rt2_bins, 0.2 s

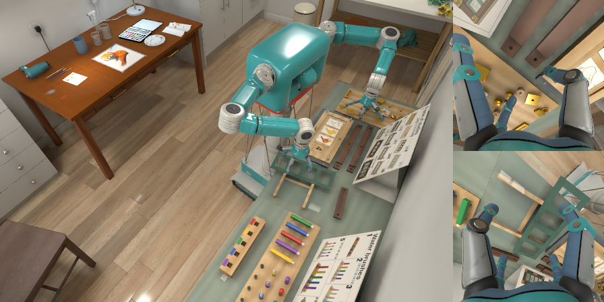R 362 -393 161, -1 -1 -100, -1 100 -1, 118, tips 0 -66 123, 67 0 123, 0 66 123, -66 0 123. L 404 183 78, 0 0 -100, 12 -99 0, 66, tips 0 40 123, 97 0 108, 0 -39 123, -96 0 108. Base. Camera 738 -1179 1246, -46 44 -77, 73 69 -4

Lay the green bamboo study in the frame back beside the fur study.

0 128 128 128 128 128 128 16 128 128 128 128 128 128 128 128 128 128 128 128 140 164 128 128 129 125 121 128 128 128 128 128 128 128 128 128 128 128 128 128 128 128
